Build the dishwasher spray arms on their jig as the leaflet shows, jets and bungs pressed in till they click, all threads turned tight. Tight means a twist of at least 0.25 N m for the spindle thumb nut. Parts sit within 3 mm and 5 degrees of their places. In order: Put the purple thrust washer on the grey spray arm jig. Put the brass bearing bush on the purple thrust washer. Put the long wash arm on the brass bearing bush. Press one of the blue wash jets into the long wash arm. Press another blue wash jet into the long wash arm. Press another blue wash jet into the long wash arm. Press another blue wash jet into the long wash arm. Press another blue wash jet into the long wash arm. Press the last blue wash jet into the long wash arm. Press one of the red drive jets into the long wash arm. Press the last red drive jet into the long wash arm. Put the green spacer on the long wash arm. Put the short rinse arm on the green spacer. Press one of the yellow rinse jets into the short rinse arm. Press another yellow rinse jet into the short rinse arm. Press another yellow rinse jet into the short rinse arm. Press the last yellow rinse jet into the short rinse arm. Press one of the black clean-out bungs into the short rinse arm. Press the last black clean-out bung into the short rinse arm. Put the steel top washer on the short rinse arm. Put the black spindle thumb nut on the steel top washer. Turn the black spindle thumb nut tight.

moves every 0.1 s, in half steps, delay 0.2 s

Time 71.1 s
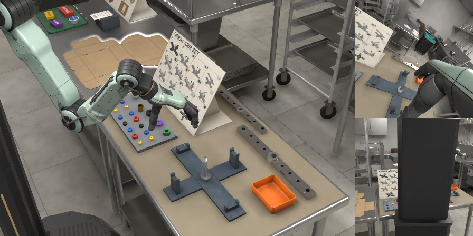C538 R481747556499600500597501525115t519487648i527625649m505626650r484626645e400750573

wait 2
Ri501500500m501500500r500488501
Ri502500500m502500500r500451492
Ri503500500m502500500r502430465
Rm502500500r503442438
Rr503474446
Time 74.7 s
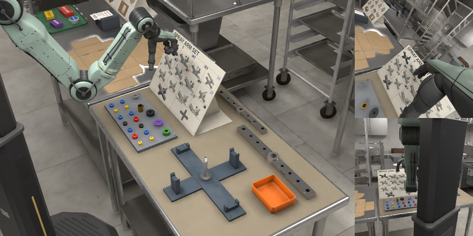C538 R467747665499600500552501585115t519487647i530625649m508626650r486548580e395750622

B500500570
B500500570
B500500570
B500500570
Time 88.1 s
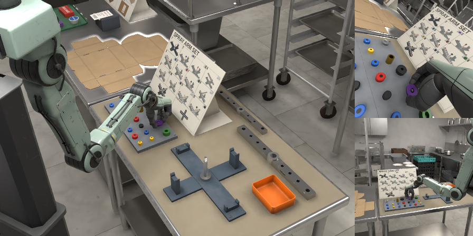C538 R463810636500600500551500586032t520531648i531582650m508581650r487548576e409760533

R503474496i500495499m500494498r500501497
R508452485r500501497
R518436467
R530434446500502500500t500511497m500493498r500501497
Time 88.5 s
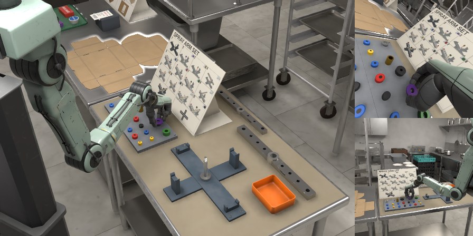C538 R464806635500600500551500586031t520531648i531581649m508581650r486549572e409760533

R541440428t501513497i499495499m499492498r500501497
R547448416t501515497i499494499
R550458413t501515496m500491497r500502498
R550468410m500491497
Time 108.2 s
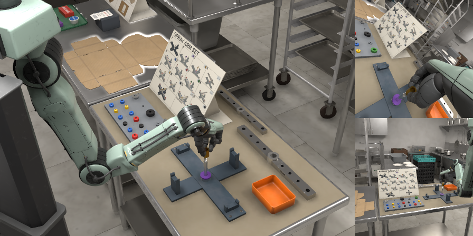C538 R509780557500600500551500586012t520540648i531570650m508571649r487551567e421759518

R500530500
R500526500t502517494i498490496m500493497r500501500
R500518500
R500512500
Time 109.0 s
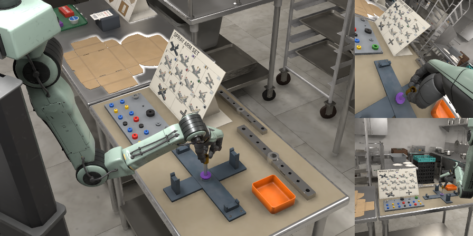C538 R509788557498600501551500586012t520540648i531570650m508571649r486552567e419760518

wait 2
R500504500
R500510500
R499518498
R499526498
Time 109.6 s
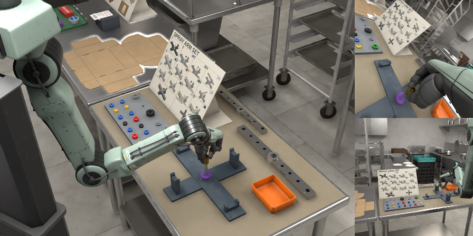C538 R509789557498600501551500586012t520540648i531570650m508571649r486552567e418760518

R500534500
R500540500
R500538500
R500536500
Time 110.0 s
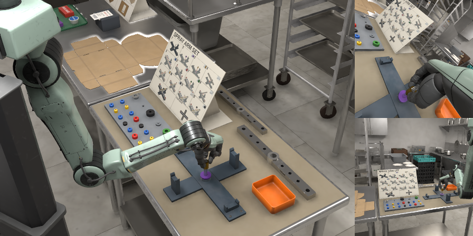C538 R509797557498600501551500586012t520540648i531570650m508571649r486552567e416760518

R500530500
R500522500
R499514498
R500508500
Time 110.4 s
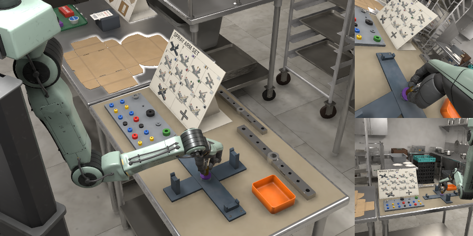C538 R509803557498600501551500586012t520540648i531570650m508571649r486552567e415760518

hold
hold
hold
Rt502513496i498493498m500495498
R500500500t501504499i499498499m500498499
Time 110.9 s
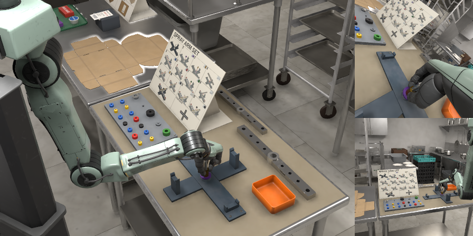C538 R509804557499600501551500586012t520540648i531570649m508571649r486552567e414760518

Rt500499500i500501500m500501500
R502498499
R502486499m500501500
R505472497t500499500i500501500m500501500
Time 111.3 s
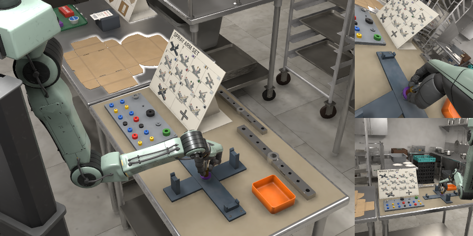C538 R509804557498600501551500586015t520538648i531571650m508572649r486552567e415760518

R525456493500504500500t500497500i500503500m500503500
R550448488500508500500t500499500i500501500m500502500r500500501
R578452488500516500500t500496500i500505500m500506500r500499503
R596462492498522501500t500493500i500508500m500508500r500497507
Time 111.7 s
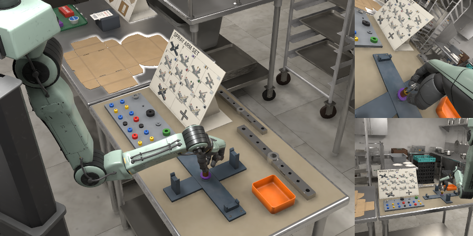C538 R515795556499600501553500585020t520536648i531574650m508574650r486552568e421759518

R605474502498526501500t500490500i500511500m500511500r500497508
R605484512499526498500t500489500i499512500m500511500r500498507
R605492521501526497500t500491500i499510500m500509500r500500505
R603500531498528496500t500495500r500500503
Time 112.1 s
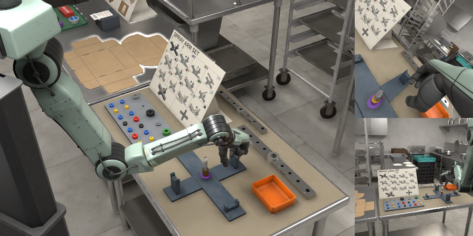C538 R537789556498600500568501573041t520526648i531585650m508586649r487548576e439754520

R598512544498528496500
R591520552500526496500
R581528555500524496500
R568532554500522496500
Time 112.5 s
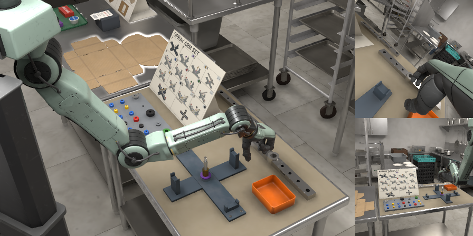C538 R559791565498600500581501558052t520521648i530591650m508591650r487548579e454745526

R552534544500516496500
R537532531498508496500
R523526520500504496500
R511518510
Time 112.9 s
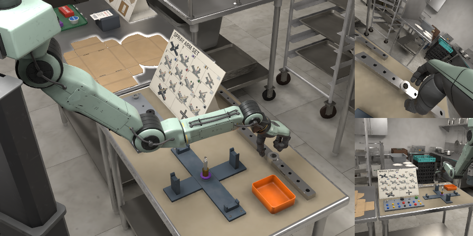C538 R571798574498600500588502548052t520521648i530591650m508591650r487548579e465736533

R504510503
hold
R498502501
hold
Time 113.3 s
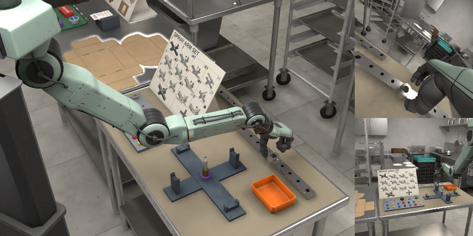C538 R573801575500600500588500547052t520521648i530591650m508591650r487548579e466735534

hold
hold
R503506507
R505510515
R506514517
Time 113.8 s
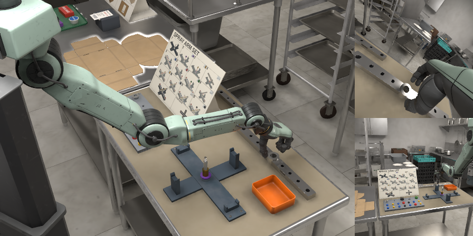C538 R573801576500600500588500547052t520521648i530591650m508591650r487548579e466734534

R504520514
R502524508
R501528502500500500500
R500528500
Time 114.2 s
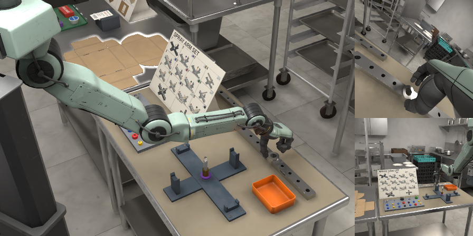C538 R574805579500600500588500547052t520521648i530591650m508591650r487548579e469732536

R500524500t500502500i500499500m500499500
R500518500t500505500i500495500m500496500
R500512500
Rt500504500i500495500m500496500
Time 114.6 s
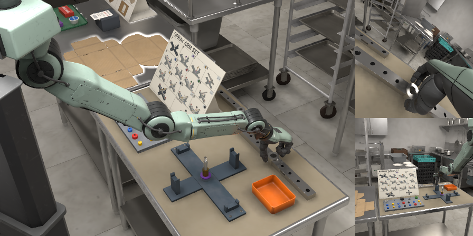C538 R574811579500600500588500547050t520522648i530591650m508591650r487548579e471729537

Rt500503500i500495500m500496500
R498502501t500498500i500495500m500496500
Ri500495500m500496500
Ri501500500m500496500
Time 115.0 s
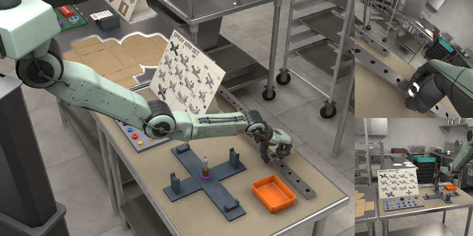C538 R574812579500600500588500547040t520526648i530584650m508585650r487548579e471729537

Ri500501500m500495500
Rt500507499i500496499m500498499
Rt501520497i499489498m499493497r500500497
R499498498t502524495i499487497m499490496r500500496
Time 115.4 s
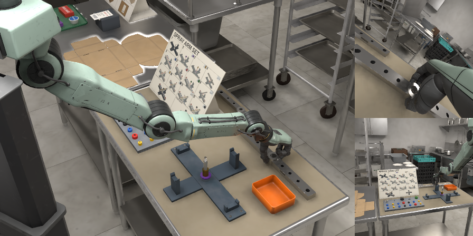C538 R574812579500600500588500547039t520525648i531582650m508582650r487548579e471729537

R500488500
R500476500t502523494i498486496m500488496r500500497
R495452498t502526493i498485496m500486495r500500497
R487436495t502530492i498483496m500485495r500500497
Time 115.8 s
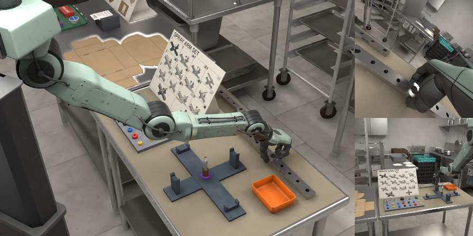C538 R574811579500600500588500547035t520527648i531581650m508581649r487548575e470730537

R474432492t503533490i498482495m499484494r500501497
R464434488r500501497
R456440487r500501497
R448444484r500501497
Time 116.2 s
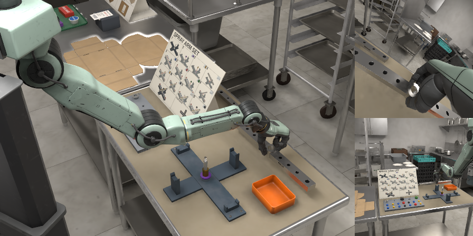C538 R569797577501600500588499547034t519527649i531580650m508581650r487549571e461739534

R438448481
R429450476
R419452474r500502499
R409458472
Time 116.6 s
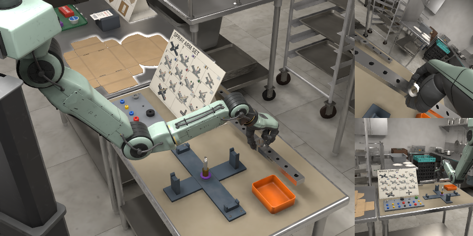C538 R556786573501600500588499547034t519527649i531580650m508581650r487550568e450747530

R404466470
R404474470499498503500
R404482470
R406488469
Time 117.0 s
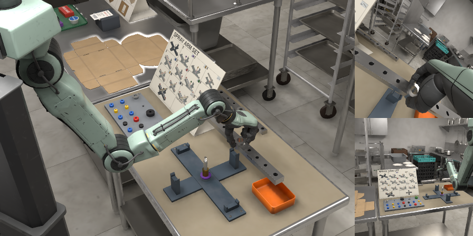C538 R535779566501600500588499547034t519527649i531580650m508581650r487552567e434755525

R411496471
R425502476t505534489
R441506482
R456508486
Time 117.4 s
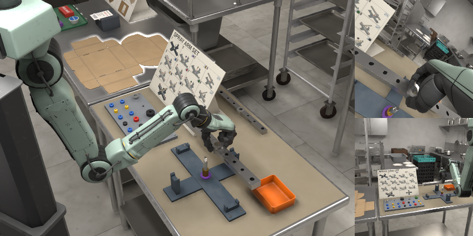C538 R516779560501600500588499548034t519527649i531580650m508581650r487552567e417760521

R472508491
R485504496
R495500498
hold
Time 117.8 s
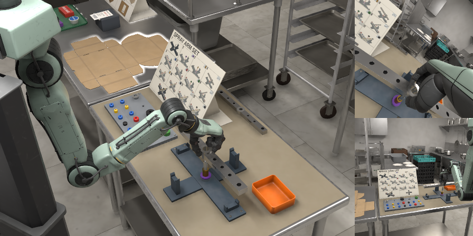C538 R509781557500600500588500548034t520528649i531580650m508581650r487552567e410761519

hold
hold
hold
R500502500501500502500
R500510500502502504500
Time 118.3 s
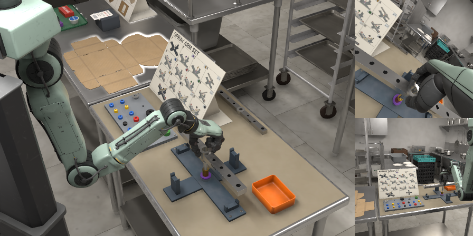C538 R509781557500600500588500548034t520528649i531580650m508581650r487552567e410761519

R500520500
R500524500
R499526498
R497526499
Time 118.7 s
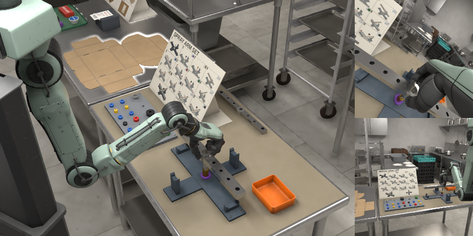C538 R509786557498600500588501547034t520528649i531580650m508581650r487552567e409761518

R498526501
R500526500
R500526500
R499526498
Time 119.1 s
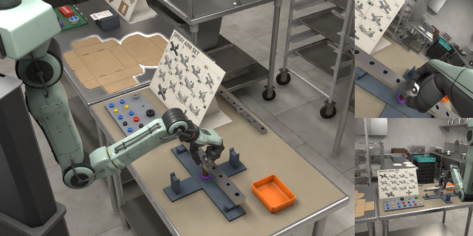C538 R509792557498600500588501547034t520528649i531580650m508581650r487552567e407761518

R497520499
R497514499
R500508500
R500506500
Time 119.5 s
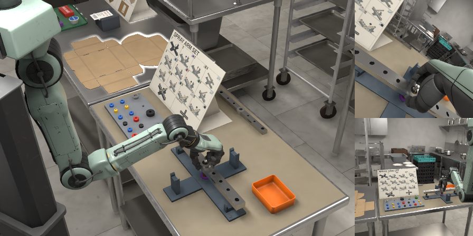C538 R509798557498600500588501547034t520528649i531580650m508581650r487552567e405761517

hold
hold
hold
Ri497482494m500485495
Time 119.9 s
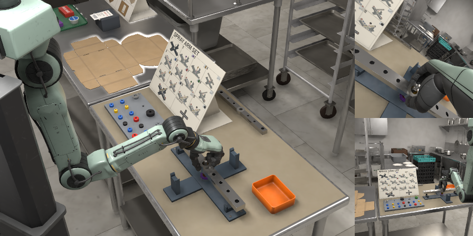C538 R509798557499600501588501547034t520527649i531580650m508580649r487552567e405761517

hold
hold
R500506500
hold
R498502501
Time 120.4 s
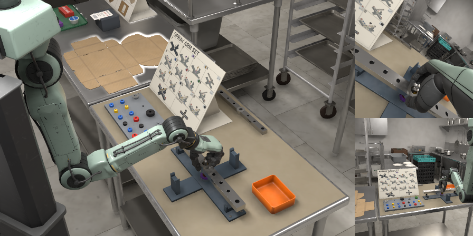C538 R509798557499600501588501547034t520527649i531580650m509580650r487552567e405761517

hold
hold
R500500500
R501498497
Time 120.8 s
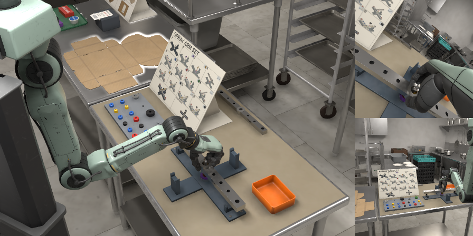C538 R509798557499600501588501547034t520527649i531579650m509580650r487552567e405761517

hold
R497496499
hold
R500500500
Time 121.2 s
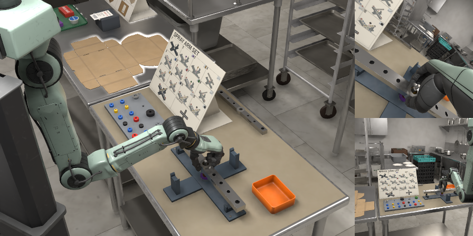C538 R509798557499600501588501547034t520527649i531580650m509581650r487552567e405761517

hold
R500502500
hold
R497502499
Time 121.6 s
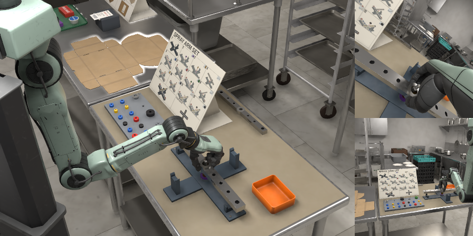C538 R509798557499600501588501547034t520527648i531580650m509581650r487552567e405761517

hold
R499500503
hold
R499498503
